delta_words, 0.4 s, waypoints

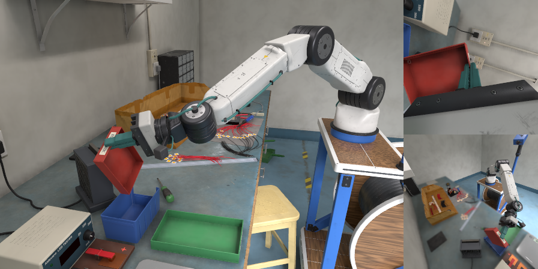R -225 283 645, -97 24 -2, -20 -87 -46, 1. Camera 538, 0 37 93, 100 0 0

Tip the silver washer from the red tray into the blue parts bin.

R right 47 down 23 near 16 tipaway 5 ccw 2 tipleft 16 close 1
